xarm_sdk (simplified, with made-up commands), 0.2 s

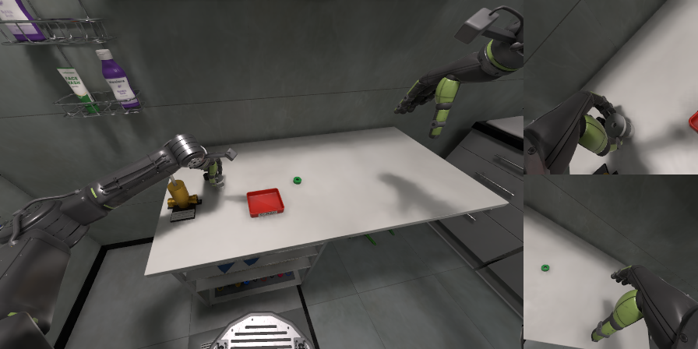R 474 -365 306, 0 0 -100, 100 0 0, 96, tips 15 -12 123, 21 106 124, 4 106 125, -13 107 122, -28 104 102. L 556 153 49, 0 0 -100, -100 2 0, 41, tips 15 -17 124, 24 -74 126, 7 -72 125, -10 -42 56, -22 -42 51. Camera 105 -3 493, 72 -1 -69, -2 -100 0
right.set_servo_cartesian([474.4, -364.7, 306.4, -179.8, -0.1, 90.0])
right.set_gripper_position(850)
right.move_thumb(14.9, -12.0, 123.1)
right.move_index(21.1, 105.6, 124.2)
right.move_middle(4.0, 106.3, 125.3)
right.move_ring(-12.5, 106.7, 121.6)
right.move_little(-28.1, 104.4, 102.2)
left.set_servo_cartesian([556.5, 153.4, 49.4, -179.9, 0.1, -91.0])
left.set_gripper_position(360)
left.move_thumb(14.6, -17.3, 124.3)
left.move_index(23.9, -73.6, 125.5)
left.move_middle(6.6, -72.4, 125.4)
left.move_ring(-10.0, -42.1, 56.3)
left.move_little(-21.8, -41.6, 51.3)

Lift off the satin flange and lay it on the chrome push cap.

right.set_servo_cartesian([474.3, -364.7, 306.4, -179.8, -0.1, 89.9])
left.set_servo_cartesian([548.2, 145.8, 38.4, -179.9, 0.0, -91.0])
left.set_gripper_position(230)
left.move_thumb(16.1, -33.1, 121.4)
left.move_index(22.8, -64.7, 123.6)
left.move_middle(6.3, -64.3, 123.3)
left.move_ring(-10.5, -41.6, 56.7)
left.move_little(-21.3, -41.2, 51.6)
